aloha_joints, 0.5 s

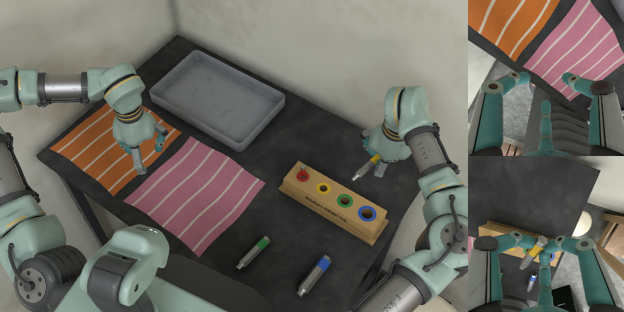R joints 95 29 -86 68 -125 109 -62, 639 -203 143, 12 7 -99, -41 -91 -11, 9, tips 0 -26 132, 6 1 130, -5 0 130. L joints 130 56 -124 119 -101 97 -4, 409 298 168, 0 0 -100, 87 -50 0, 60, tips 0 38 147, 33 -19 147, -33 -19 147. Torso joints 305. Base. Camera -110 -266 1153, 50 31 -81, 46 -89 -5
[2.273, 0.983, -2.161, 2.084, -1.760, 1.693, -0.076, 0.42, 0.000, 0.038, 0.147, 0.033, -0.019, 0.147, -0.033, -0.019, 0.147, 1.661, 0.514, -1.502, 1.187, -2.175, 1.901, -1.075, 0.06, 0.000, -0.026, 0.132, 0.006, 0.001, 0.130, -0.005, 0.000, 0.130, 0.305, 0.000, 0.000, 0.000]

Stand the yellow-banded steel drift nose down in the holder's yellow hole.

[2.278, 0.982, -2.160, 2.080, -1.756, 1.698, -0.081, 0.42, 0.000, 0.038, 0.147, 0.033, -0.019, 0.147, -0.033, -0.019, 0.147, 1.417, 0.773, -1.130, 1.598, -2.025, 1.466, -1.194, 0.08, 0.000, -0.017, 0.126, -0.009, -0.005, 0.117, 0.011, -0.007, 0.117, 0.302, 0.000, 0.000, 0.000]
